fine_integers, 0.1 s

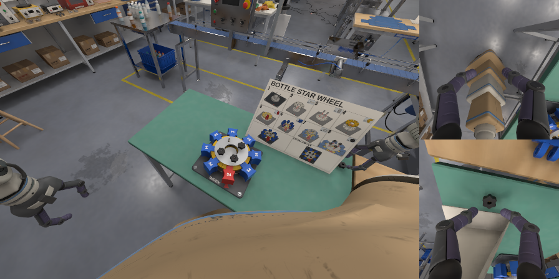R 171 -706 53, 14 17 -98, -76 65 0, 42, tips 0 -29 146, 0 29 146. L 289 345 153, 0 0 -100, 83 -56 0, 47, tips 0 32 146, 0 -32 146. Base. Head -17 54. Camera 85 -23 620, 55 -17 -81, -30 -95 0
17113,-70644,5349,-12269,26695,1394,4181,0,-2921,14625,0,2919,14630,28868,34508,15312,-27757,-14677,-50,4740,0,3230,14558,0,-3171,14608,0,0,0,-3013,9495

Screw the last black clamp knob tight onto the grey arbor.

17159,-70561,5343,-12276,26698,1388,4161,0,-2873,14630,0,2913,14674,28876,34510,15310,-27753,-14675,-52,4750,0,3219,14558,0,-3173,14608,-6,-16,-3,-2994,9495
